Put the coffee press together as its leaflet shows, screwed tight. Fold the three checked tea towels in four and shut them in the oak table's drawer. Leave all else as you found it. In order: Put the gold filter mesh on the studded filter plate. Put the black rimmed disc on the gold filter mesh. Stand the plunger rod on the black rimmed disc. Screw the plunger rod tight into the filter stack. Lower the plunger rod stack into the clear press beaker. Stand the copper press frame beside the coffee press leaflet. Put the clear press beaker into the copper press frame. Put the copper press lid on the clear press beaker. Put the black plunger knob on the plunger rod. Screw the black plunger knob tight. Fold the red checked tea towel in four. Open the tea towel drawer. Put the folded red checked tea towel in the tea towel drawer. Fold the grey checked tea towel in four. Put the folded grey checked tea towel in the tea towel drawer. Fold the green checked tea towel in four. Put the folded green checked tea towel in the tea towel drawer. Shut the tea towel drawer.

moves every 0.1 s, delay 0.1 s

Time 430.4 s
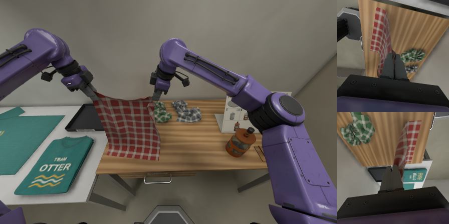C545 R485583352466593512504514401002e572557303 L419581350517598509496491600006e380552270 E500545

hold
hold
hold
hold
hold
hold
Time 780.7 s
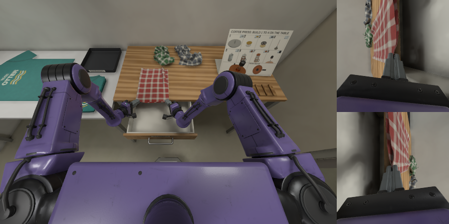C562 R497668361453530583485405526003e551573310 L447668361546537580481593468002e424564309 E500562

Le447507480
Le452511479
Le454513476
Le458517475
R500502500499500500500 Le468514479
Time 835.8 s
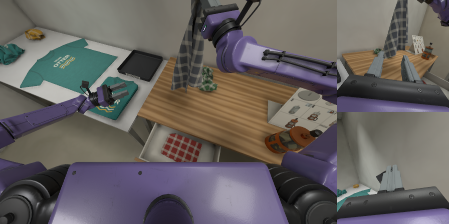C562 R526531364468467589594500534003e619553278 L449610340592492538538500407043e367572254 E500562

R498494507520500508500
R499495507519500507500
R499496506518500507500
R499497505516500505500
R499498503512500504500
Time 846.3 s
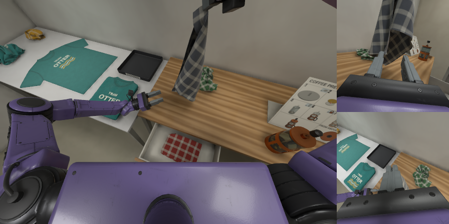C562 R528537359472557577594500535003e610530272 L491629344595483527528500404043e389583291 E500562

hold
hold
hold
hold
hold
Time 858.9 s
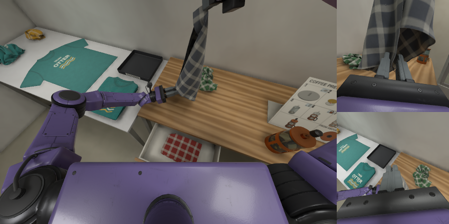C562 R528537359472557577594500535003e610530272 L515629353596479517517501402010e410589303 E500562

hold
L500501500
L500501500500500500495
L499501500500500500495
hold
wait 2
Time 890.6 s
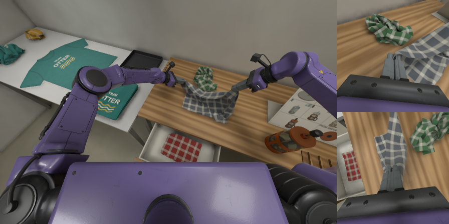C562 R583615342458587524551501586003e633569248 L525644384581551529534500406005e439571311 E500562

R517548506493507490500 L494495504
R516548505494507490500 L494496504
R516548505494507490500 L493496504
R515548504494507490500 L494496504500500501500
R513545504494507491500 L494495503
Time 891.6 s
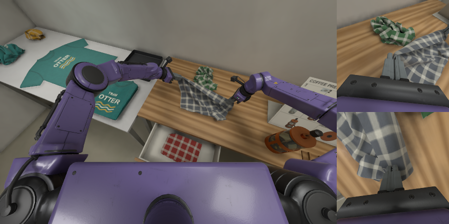C562 R595652346485598512566501575003e629569264 L521640387580552529534500406005e438567311 E500562

R502508500499502498500
L499500500
R500501500
hold
hold
R500501500500500500521
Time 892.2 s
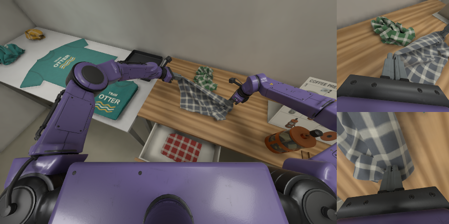C562 R595655346487599511567500574003e628570266 L520639387580552529534500406005e438567311 E500562

hold
hold
hold
R500500500500500500519
R500498500
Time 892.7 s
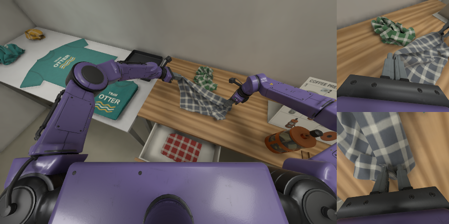C562 R595655346487599511567500574024e628570266 L520639387580552529534500406005e438567311 E500562

R499495500500500500503
R498493500500501500500
R496489500500503499500
R493484501499505499500
R489477502499508499500
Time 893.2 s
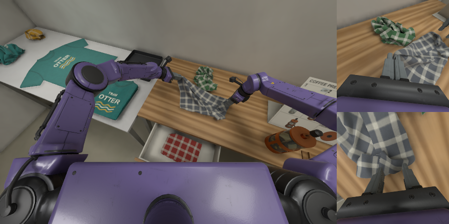C562 R595653346487599511568500573046e628569266 L520639387580552529534500406005e438567311 E500562

R484471502498510498500
R481468502498511498500
R477469501497512498500
R475476501497514498500
R471485501497516498500
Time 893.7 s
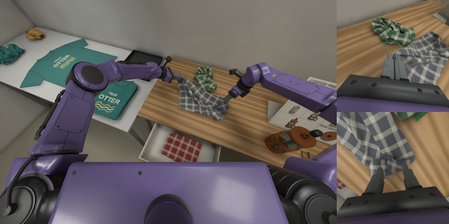C562 R589641347491599511578500563046e628565267 L520639387580552529534500406005e438567311 E500562

R469493501497518498500
R466498500497519498500
R463500499497520499500
R461501498497520499500
R459501498497520500500e484498523
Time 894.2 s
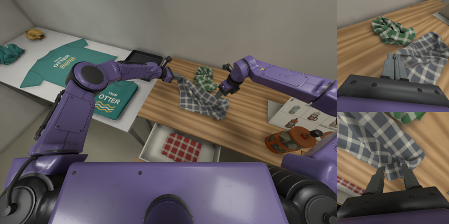C562 R575636347497600508592500540046e623562275 L520639387580552529534500406005e438567311 E500562

R458501498498520499500e482499524
R458501499498520500500e480501525
R459502500498520499500
R460504501498519500500
R461508502498518500500
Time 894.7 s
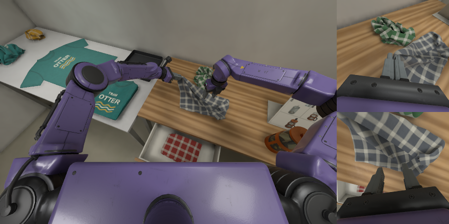C562 R557637347500600504599500511046e614561286 L520639387580552529534500406005e438567311 E500562

R463512503498517501500
R466516503498516500500
R470518503498514500500
R474517503499512500500
R479513503499509501500
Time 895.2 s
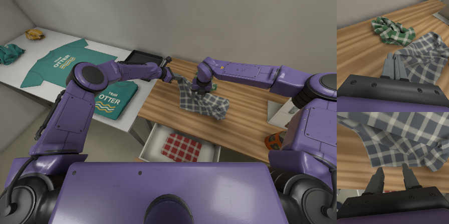C562 R542642348501600501599499485046e604563296 L520639387580552529534500406005e438567311 E500562

R486509502500506501500
R492506501
hold
R499502500500501500500
hold
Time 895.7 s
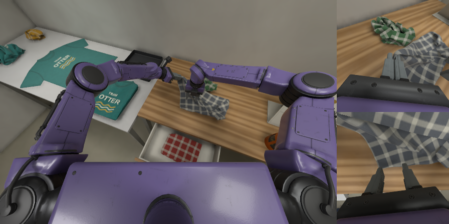C562 R536645349500600500597500476046e599566300 L520639387580552529534500406005e438567311 E500562

hold
hold
R498502499500499500503
R497504498
R494508497
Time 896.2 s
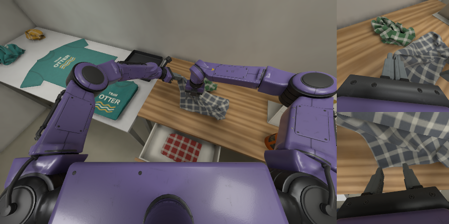C562 R535646349500600500597500476049e599566300 L520639387580552529534500406005e438567311 E500562

R492512497
R489516496500499500500
R488519496
R488522495500498500500
R489524495
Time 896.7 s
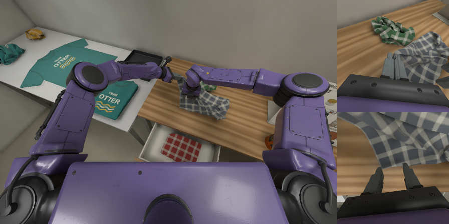C562 R531651347500600500597500477049e596568301 L520639387580552529534500406005e438567311 E500562

R492525496501498500500
R494526497
R496526499
R497525499
R498522500
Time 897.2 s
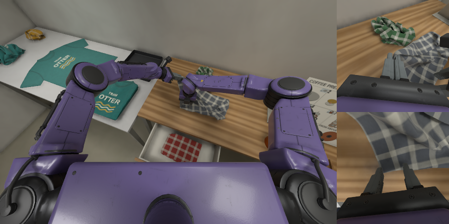C562 R528662346501600500598499479049e593574303 L520639387580552529534500406005e438567311 E500562

R499519500
R499514500
R500510500
hold
hold
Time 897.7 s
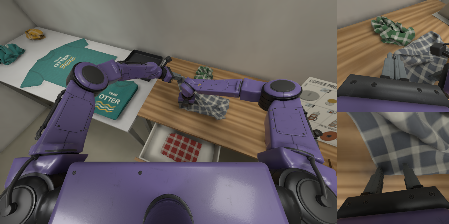C562 R528668346500600500598500479049e591578304 L520639387580552529534500406005e438567311 E500562

hold
R500503500
R500503500500500500490
hold
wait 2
R500503499499500500492
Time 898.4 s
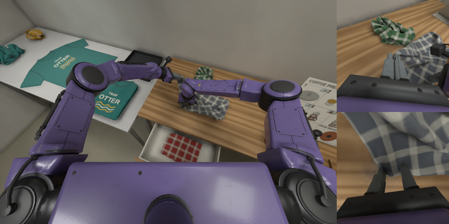C562 R528669346500600501598500479039e591578304 L520639387580552529534500406005e438567311 E500562

hold
hold
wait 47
R500503499500500500490
hold
hold
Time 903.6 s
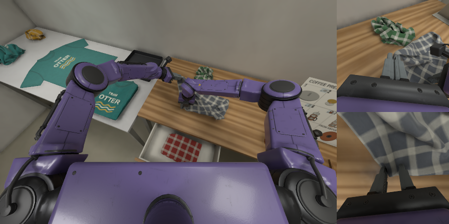C562 R528669346500600500598500479031e591578304 L520639387580552529534500406005e438567311 E500562

hold
R500503500499500500490
hold
hold
hold
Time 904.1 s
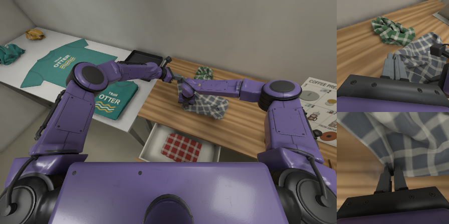C562 R528669346500600500598500479013e591578304 L520639387580552529534500406005e438567311 E500562

R500503500500500500494
R500503500500500500494
hold
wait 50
R501501500
R501497499
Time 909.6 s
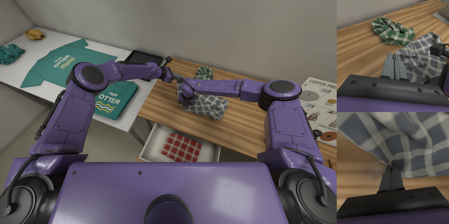C562 R528669346500600500598500479004e591578304 L520639387580552529534500406005e438567311 E500562

R501489499
R502481499500500500495
R503472499
R504468498
R504468498
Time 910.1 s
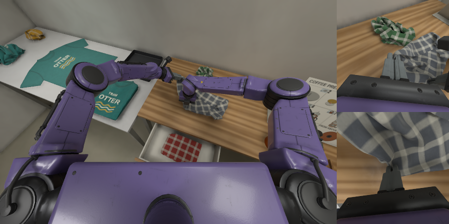C562 R528661346500600500598500479003e593575303 L520639387580552529534500406005e438567311 E500562

R504472498
R503483499
R501492500
hold
hold
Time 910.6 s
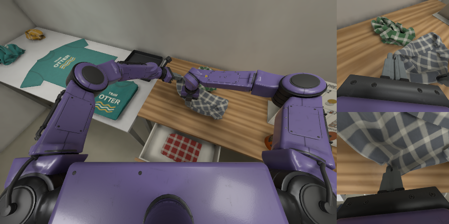C562 R530652345500600500598500479003e596569302 L520639387580552529534500406005e438567311 E500562

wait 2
R501499499500499500500 L499500499501501501500
R502498498500498500500 L498498499
R504494497500496500500 L496495498503503501500
R505491495500494500500 L495491497505505502500
R507487494500492500500 L493488496508507503500
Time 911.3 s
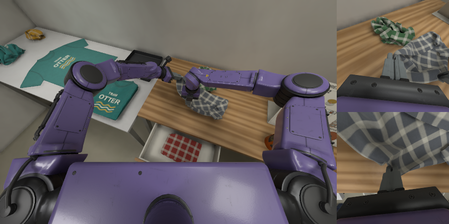C562 R531651344500600500598500482003e596568301 L520638387580553529532503405005e437566311 E500562

R509484492500490500500 L492485495510509503500
R511480491500488500500 L490482493511510504500
R512478490499487500500 L489480493512512504500
R513475490499486500500 L488477491514513505500
R514474490500485500500 L488477490515514505500
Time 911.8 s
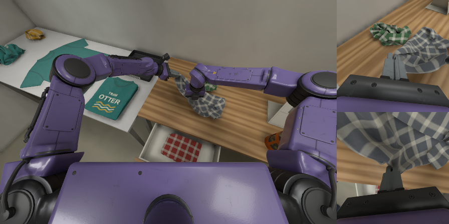C562 R535643341500600500600500498003e602564298 L516631385581553526518519404005e432560310 E500562

R514473489500484500500 L488475489516514505500
R513473490500483500500 L489474489516515506500
R513472491499483500500 L489474488516515506500
R512472492499483500500 L489474488516516506500
R511472493499483500500 L489475488516515506500
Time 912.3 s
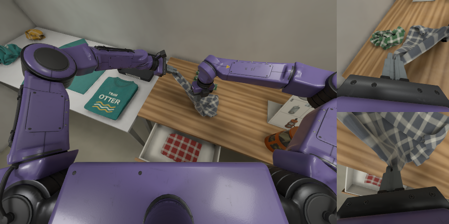C562 R541630337500600501597500522003e608557292 L511620380581554521495543410005e425552307 E500562

R510472494500483499500 L489474488516515506500
R509473495500483499500 L488474489516515506500
R508473496499483499500 L487473489516515506500
R507473498499483499500 L487473490517514506500
R506473499499483499500 L487473490517513506500
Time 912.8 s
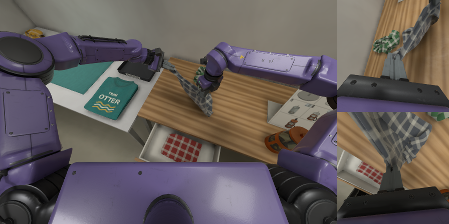C562 R544618335499600501588500547003e612551286 L507608374581556515471561426004e420544303 E500562

R505472501500483498500 L486473490517512507500
R505472502501483498500e499490495 L486472489518510508500
R506471503502483497500 L486471488518509509500e492471478
R507470504502483497500 L486470486518509509500e492470476
R507469505502483497500 L487469484518509509500
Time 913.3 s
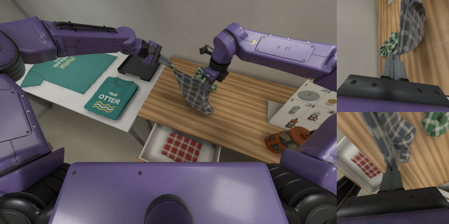C562 R546604337500600504573497568003e612546283 L503596368579560515454573450004e415534296 E500562

R508469506502483497500 L488469483518509509500
R508469507502482497500 L489470482518508509500
R508469508502482497500 L491469481517508509500
R509470509502482497500 L492470480517509509500
R509471510503483497500 L494470480517509509500
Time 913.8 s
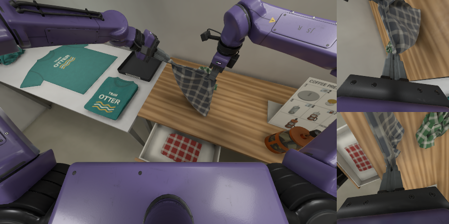C562 R548590340501600508552493585003e611541281 L500583359574564520440577477004e411523285 E500562

R510472511503483497500 L496472480517509509500
R510473512503483497500 L498473480517509509500
R510475512503482497500 L500475481517509509500
R510476512503482497500 L502477482517509508500
R510479513504482497500 L504479483517509508500
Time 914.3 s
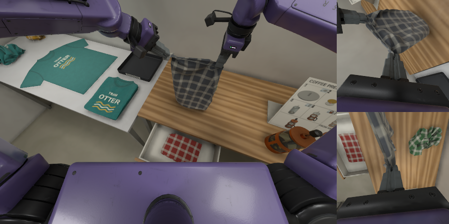C562 R551578344501599513528487595003e610536279 L500571350570566527430571506004e409515273 E500562

R510482513503482497500 L507481485517509508500
R509485513503482496500 L509484486515508510500
R510487513502482495500 L512487487513506511500
R509488513501481495500 L516489485510504511500
R509488513501481494500 L520489483509504511500
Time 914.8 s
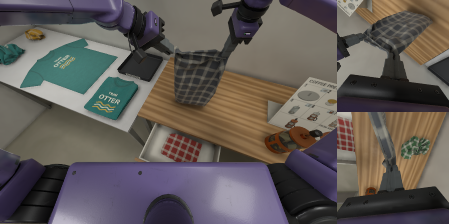C562 R555570350502599517500483599003e608533278 L503563343564569534423557530004e412509265 E500562

R509488514501480494500 L523489481509503511500e524487482
R509489514501480494500 L525490479509503511500e521490485
R509489515501480494500 L527490477509503511500e520492488
R510490516501481494500 L528491476508504511500e519493491
R510491517501481494500 L531491474508504511500e519494494
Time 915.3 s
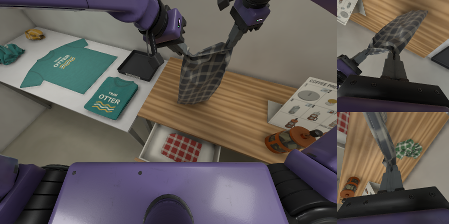C562 R559565356505598519470484594003e605530279 L514558335554574541417539540004e422503257 E500562

R511492517500480494500 L533492472508504511500e519495496
R510493517500480494500 L535493471509503511500e521496497
R510494517501481494500 L535494470509503511500e524497498
R510495516501482494500 L535495471508503510500e526498498
R509496516501483494500 L534496472507503510500e527498498
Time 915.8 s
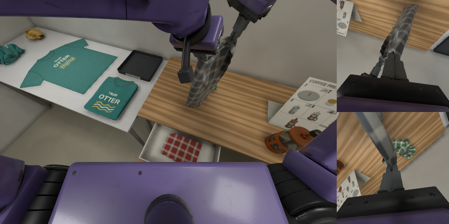C562 R564561363507598521443487581003e600528281 L528555323544576548414519548004e431501255 E500562

R509497515501485495500 L532498474506503509500e527499498
R508499514501486495500 L529499476506503508500e524500501
R507500512501489496500 L524500480505502506500e519501503
R506500511501491496500 L519499483504502505500e515502506
R505501509502494497500 L513499486503501503500e510502506
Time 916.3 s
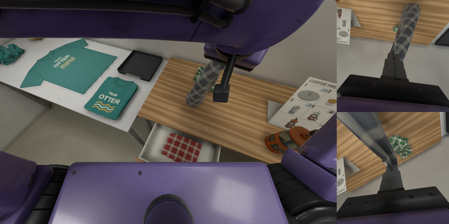C562 R566560368509597522426491567003e597527283 L541554313536577553415504552004e442501255 E500562

R505501508502496497500 L508499489502501502500e505502505
L504499491501501501500
hold
hold
hold
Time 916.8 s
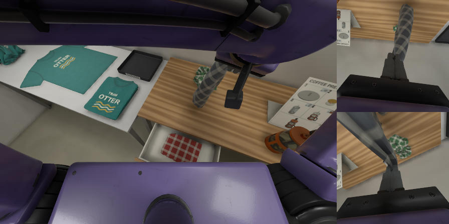C562 R567559369509597521422493563003e596527284 L544554311534576555415500552004e446502257 E500562

hold
B496500500
B484500499
B469500501
B462499507
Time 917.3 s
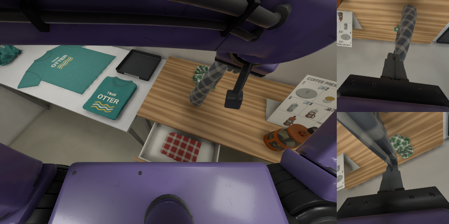C563 R567560369509597521422494563003e596527283 L545554311534577554415500552004e446502256 E500562

B467499511
B482499509
hold
R503510519
hold
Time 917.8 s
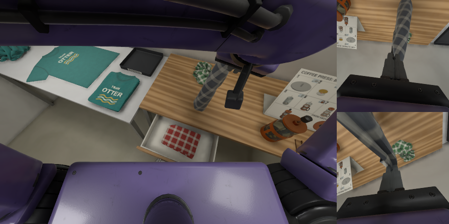C562 R567558369509597522422493563003e597527285 L545554311534576556415500552004e446502259 E500562

hold
hold
hold
hold
hold
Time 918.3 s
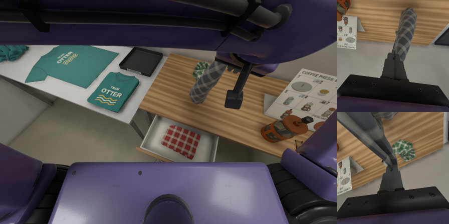C562 R567559369509597522422493563003e596527285 L545554311534576555415500552004e446502259 E500562

hold
R504504507503501499500
R504501503
R500499497501500500500 L500500497 B500500500
L499501499500500500500
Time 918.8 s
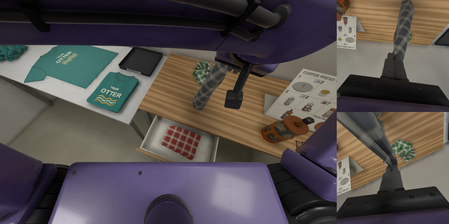C562 R567559369509597521422493563003e596527284 L545554311534576555415500552004e446502258 E500562

R500502502
hold
hold
hold
hold
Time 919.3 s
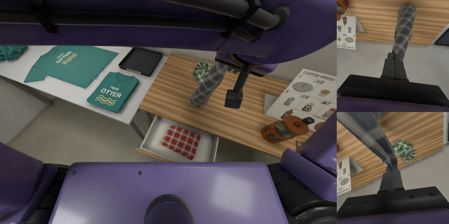C562 R567559369508597521422493562003e596527283 L545554312534576555415500552004e446502257 E500562

hold
hold
hold
hold
L499499497
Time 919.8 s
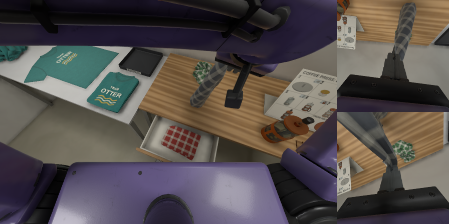C562 R567559369508597521422493562003e596527283 L545554312534576555415500552004e446502258 E500562

hold
hold
hold
hold
hold
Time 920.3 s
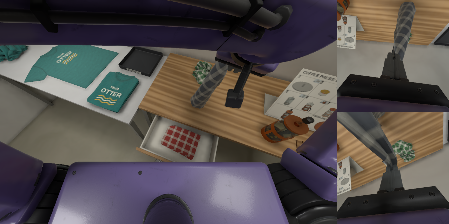C562 R567559369508597521422493562003e596527283 L545554312533576555415500552004e447502258 E500562

hold
hold
hold
hold
hold
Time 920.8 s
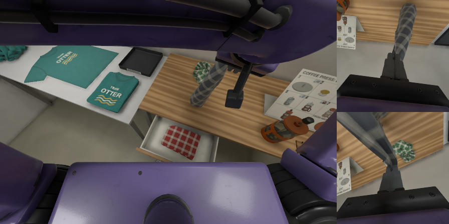C562 R567559369508597521422493562003e596527283 L545554312533576555415500552004e447502258 E500562

hold
hold
hold
hold
hold
